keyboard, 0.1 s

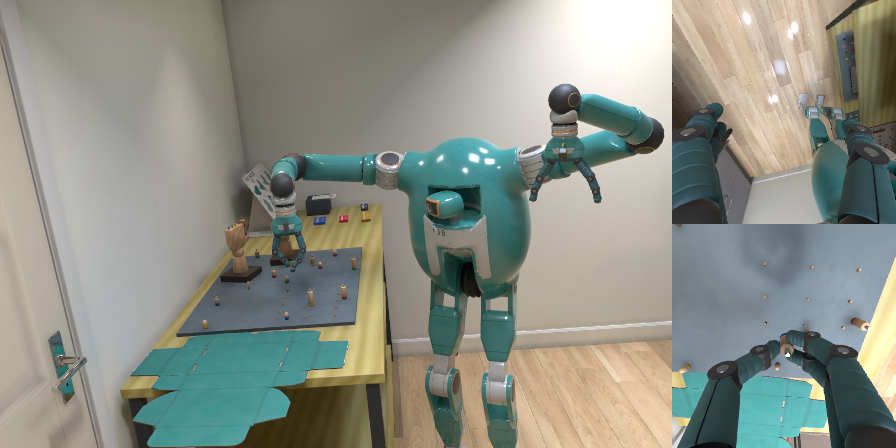R -196 567 1735, -1 100 1, 100 1 3, 4, tips 0 -11 145, 12 10 146, -12 9 146. L 524 383 1470, 0 100 0, -90 0 43, 126, tips 0 75 145, 12 -74 147, -12 -74 147. Base. Camera 1560, -3 26 97, 99 11 0

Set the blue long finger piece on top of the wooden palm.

R> a16 r8 w17 e1 x4
